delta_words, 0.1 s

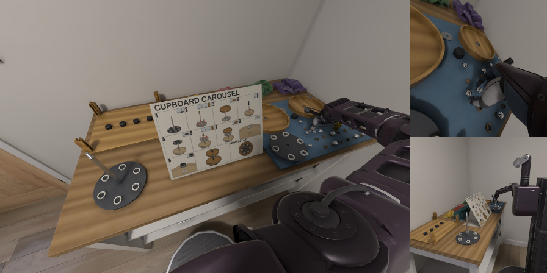R 518 474 472, 0 100 0, 64 0 77, 15, tips 13 20 105, 13 58 106, 5 37 63, -9 34 56, -18 33 50. Base. Head -26 49. Camera 528, 0 75 66, 100 0 0

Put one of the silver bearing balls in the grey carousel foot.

R down 20 away 1 close 1i500500500m500500501r500500500l501500500 B500500500
